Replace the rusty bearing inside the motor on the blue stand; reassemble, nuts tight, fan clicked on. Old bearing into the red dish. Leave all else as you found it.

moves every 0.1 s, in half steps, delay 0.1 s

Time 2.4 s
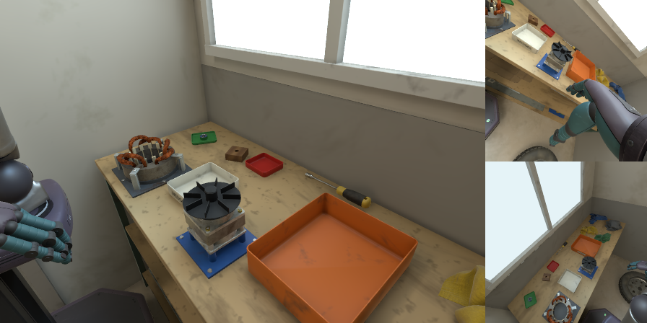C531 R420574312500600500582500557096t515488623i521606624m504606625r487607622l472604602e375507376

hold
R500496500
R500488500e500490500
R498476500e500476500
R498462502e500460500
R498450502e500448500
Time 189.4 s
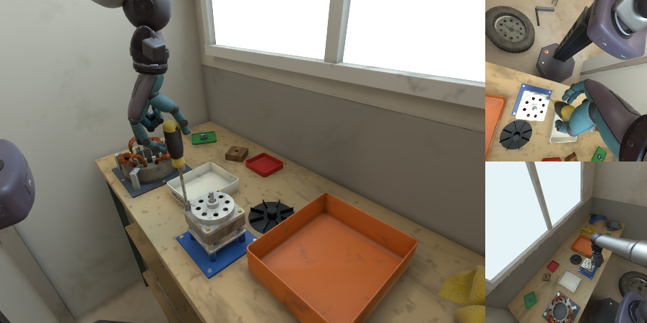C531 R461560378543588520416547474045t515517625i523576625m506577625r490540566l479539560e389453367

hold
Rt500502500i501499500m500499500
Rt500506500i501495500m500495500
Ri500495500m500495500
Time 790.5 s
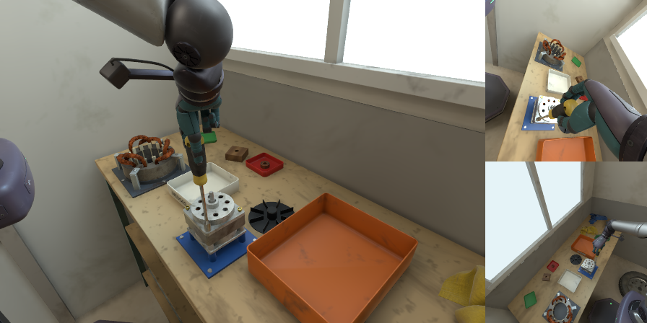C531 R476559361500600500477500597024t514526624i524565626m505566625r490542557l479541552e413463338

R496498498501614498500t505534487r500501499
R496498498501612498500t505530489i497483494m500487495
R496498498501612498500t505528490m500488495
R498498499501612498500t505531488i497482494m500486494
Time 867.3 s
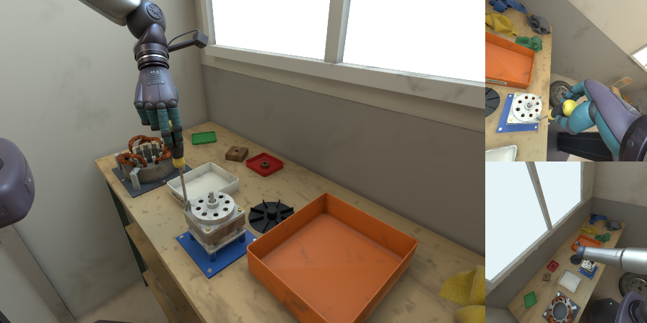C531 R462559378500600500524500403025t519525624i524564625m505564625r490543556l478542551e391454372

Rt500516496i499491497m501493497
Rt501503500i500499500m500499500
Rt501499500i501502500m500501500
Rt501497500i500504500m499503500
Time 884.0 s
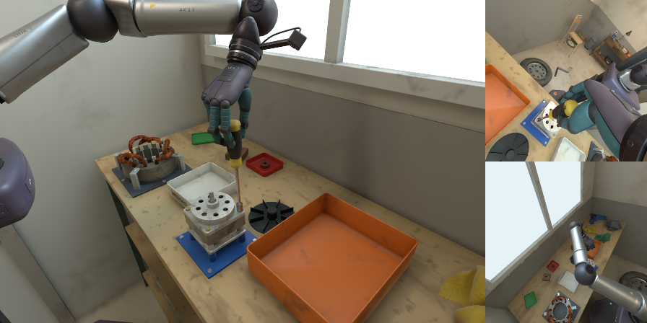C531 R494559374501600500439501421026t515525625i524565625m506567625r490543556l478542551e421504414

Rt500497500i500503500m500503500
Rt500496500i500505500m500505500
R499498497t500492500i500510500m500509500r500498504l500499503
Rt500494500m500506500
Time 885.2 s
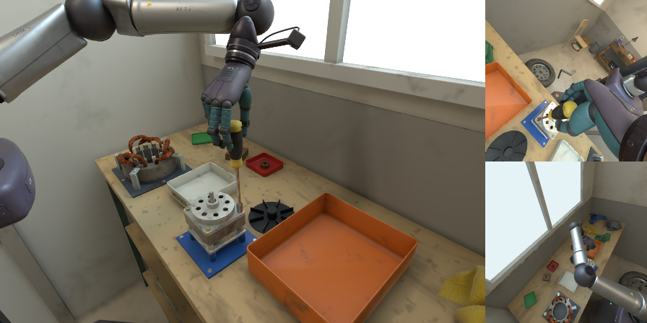C531 R494559374501600502449503414045t515517625i524577625m506576625r490541565l478540558e419503415

R498496499512360499500r500499501e394418520
R499500497512348503500l500499501
R501502498511344505500
R501502498508342506500
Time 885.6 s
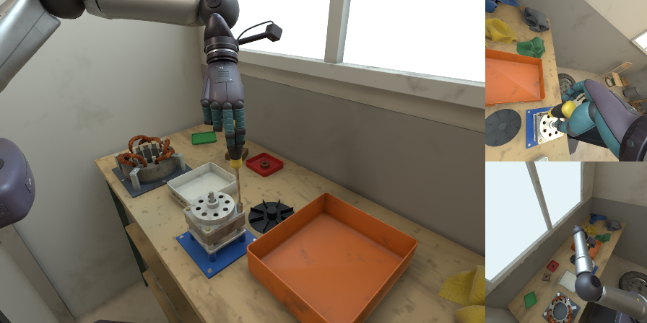C531 R494558375498600509505509401045t515517625i524577625m506576625r490540566l479540559e405492419

R503502499508342506500
R502500501507340508500
R502500501507340510500
R503496503504340511500
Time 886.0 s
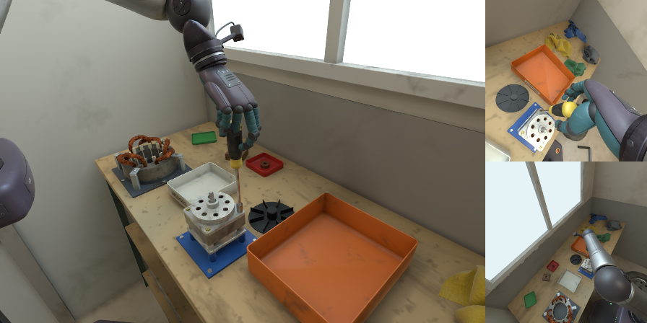C531 R493559374484598507581518444045t515517625i524577625m506576625r490540566l479539560e398472405

R502494505502342510500e532436337
R502492505500342509500
R501492507497342507500
R499492506497340507500
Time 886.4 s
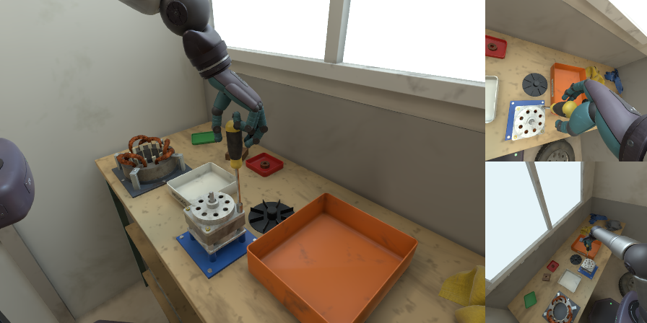C531 R493560375477597491595525521045t515517625i524577625m506576625r490540566l479539560e402460380

R498494505495340506500
R494494504493340506500e554520448
R492496503491340505500
R490498502490342502500
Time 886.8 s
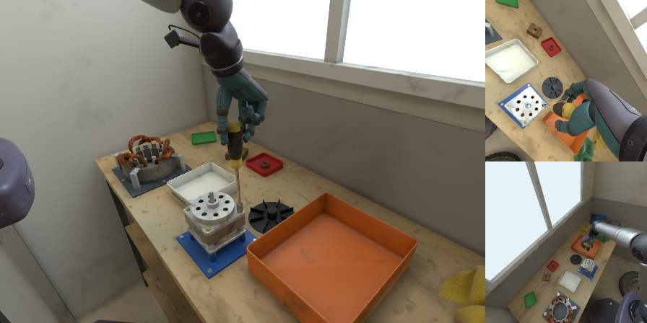C531 R494559375489595472548530582045t515517625i524577625m506576625r490540566l479539560e410461367

R489500499489342499500
R488500497488342497500
R489500495489342495500
R490498493490342493500
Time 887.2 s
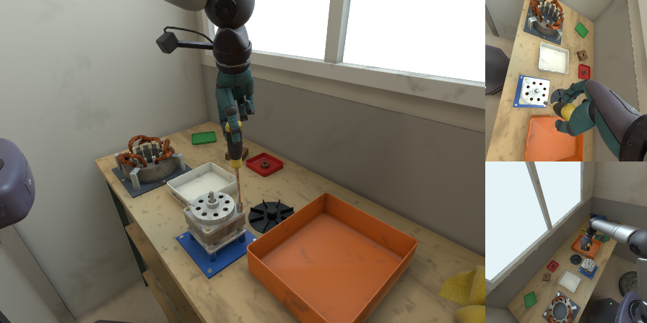C531 R493559375516593467473536589045t515517625i524577625m506576625r490540566l479539560e416464363

R490502493491342491500
R492504490492344488500e499498493
R492508490495360487500
R493508490497380488500
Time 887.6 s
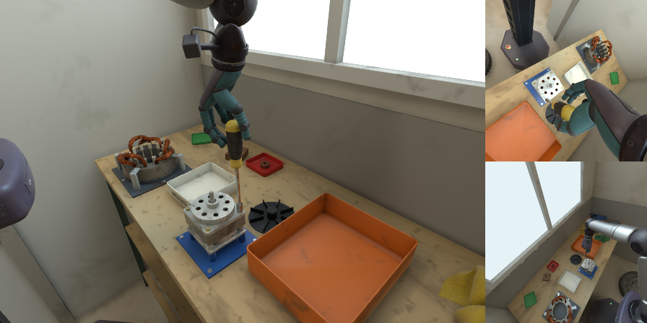C531 R493559374541590487419543541045t515517625i524577625m506576625r490540566l479539560e417465361

R496506494500418491500
R497502497500452496500
hold
R498500499
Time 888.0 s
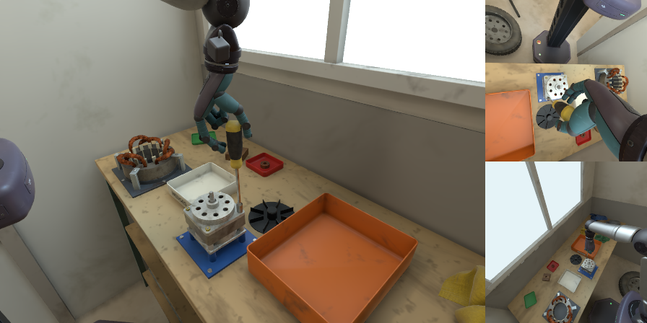C531 R493560374547588506412547503045t515517625i524577625m506576625r490540566l479539560e416464360

hold
hold
Rt500505500i500497500m500496500
Rt500506500i500495500m500495500
Rt500506500m500495500
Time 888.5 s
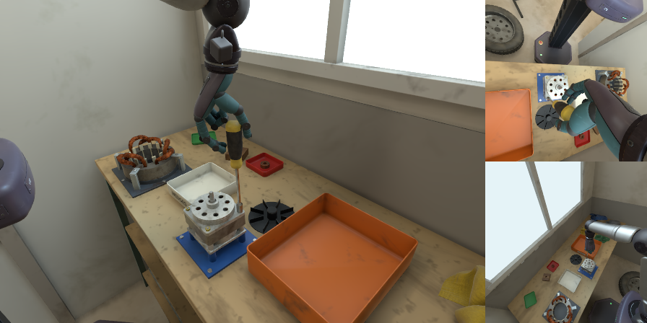C531 R493560374546588506411547501041t515519625i524575625m506574625r490540566l479539560e416464360

Rt500505500i500495500m500495500
Rt500505500i500498500m500495500
Rt500500499i500501500m500495500
Rt500506499i499497500m500497499
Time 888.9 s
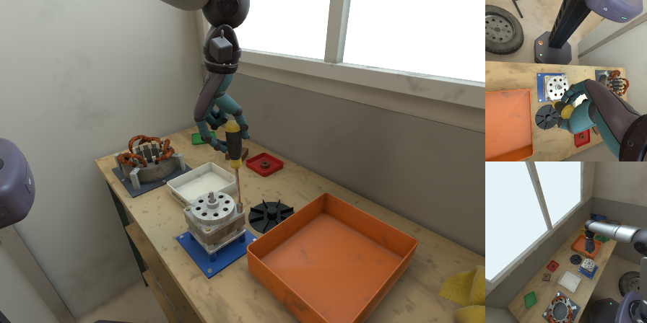C531 R493560375546588506411546501033t515523625i524572626m506570626r490540566l479539560e416464360

R498500499501500498500t501513497i499493499m500494498r500500497l501501498
Ri499494499m500495498
Rm500494497r500500497l501500497
Rt500512497i499493498m500493497r500500497l500500498
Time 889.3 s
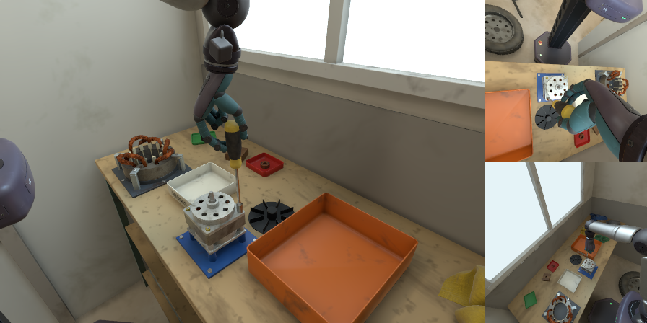C531 R493560375546588507411546501031t515525624i524572626m506570626r490540564l479540558e416464360

R500500500499520497500r500500497l500500498
R499498502499548497500m500492497r500500497l500500498
R499498506499586497500t501514497i499492499m499491497r500500497l501501498
R500498509501620498500t502516496i499491498m499490497l500501498
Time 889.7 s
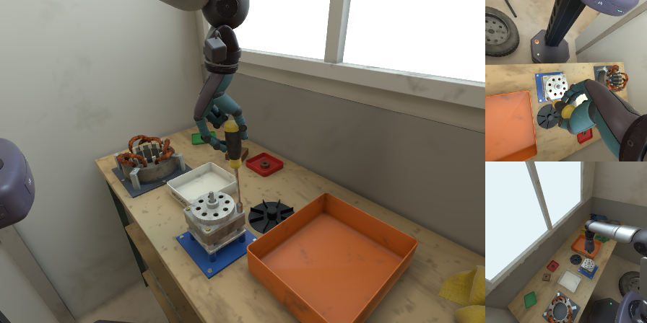C531 R493560375547588501412546512030t515526624i524571625m507570625r490540560l479540555e416464360

R504498511501642498500t502517496m499489497r500501497l500501498
R507498510501656498500l500500498
R509498509499660497500l500501498
R510500507498662499500
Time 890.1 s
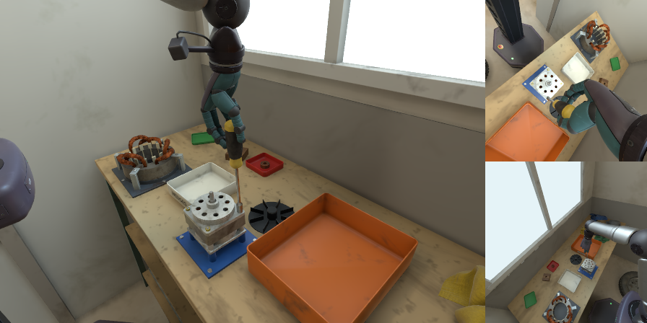C531 R493560375536588470441546566030t515526624i524572625m506570625r490541557l479541552e415464363

R512500503498662499500t501516496i499490498m500489496r499501499l500501499
R511500501498664499500
R512500497498664499500e491506553
R511500496498664499500r500502499
